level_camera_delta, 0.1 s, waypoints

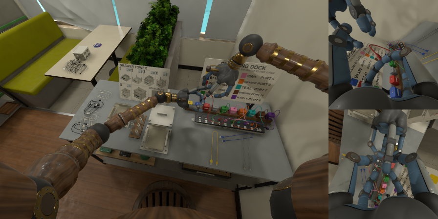R 268 545 523, -27 96 4, 59 14 80, 56, tips 0 -38 179, 38 0 179, 0 37 179, -37 0 179. L 256 632 527, 100 0 -9, -9 0 -100, 0, tips 0 8 161, 115 0 177, 0 -8 162, -115 0 177. Base. Head 0 54. Camera 887, 0 81 58, 100 0 0

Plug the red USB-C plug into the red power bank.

R498508500501500500501t500499501i501500500m500500500r500500500 L500500500500501500500t500490492i500500500m500516487r499500500 B500500500 E500504
